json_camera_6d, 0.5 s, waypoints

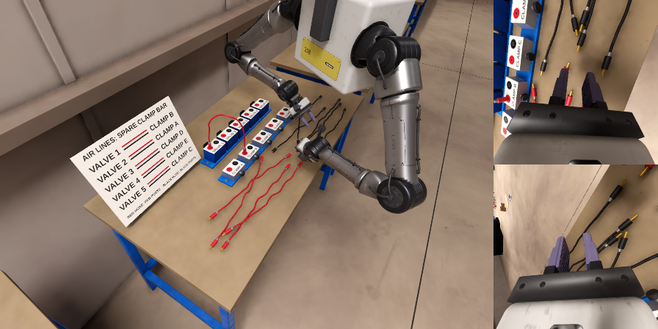R 289 -196 1258, 61 78 13, -79 58 20, 26. L 243 -59 1197, -12 -1 99, 77 64 10, 26. Base. Camera 885, 1 -70 -71
{"right": {"position": [0.289, -0.196, 1.258], "rotation": [-0.079, 0.220, -0.972, -0.787, 0.585, 0.197], "gripper": 0.026}, "left": {"position": [0.243, -0.059, 1.197], "rotation": [0.632, -0.772, 0.074, 0.765, 0.636, 0.099], "gripper": 0.026}, "base": [0.000, 0.000, 0.000]}

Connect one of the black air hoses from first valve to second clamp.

{"right": {"position": [0.437, -0.258, 1.370], "rotation": [-0.152, 0.596, -0.789, -0.933, 0.178, 0.314], "gripper": 0.026}, "left": {"position": [0.255, -0.085, 1.219], "rotation": [0.504, -0.735, 0.454, 0.845, 0.528, -0.083], "gripper": 0.026}, "base": [0.000, 0.000, 0.000]}
